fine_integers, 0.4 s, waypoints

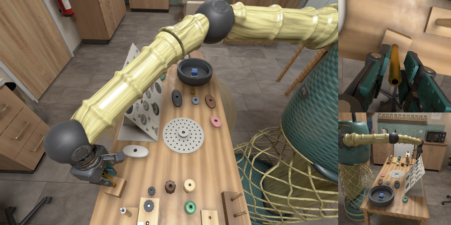R 739 422 942, 0 0 -100, -19 98 0, 22. Base. Camera 504 504 1458, 20 -60 -78, -95 -33 1
73946,42219,94198,2963,-31241,2,2244,0,0,0

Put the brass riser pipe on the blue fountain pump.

73944,42242,93752,2967,-31232,3,0,12,1,2
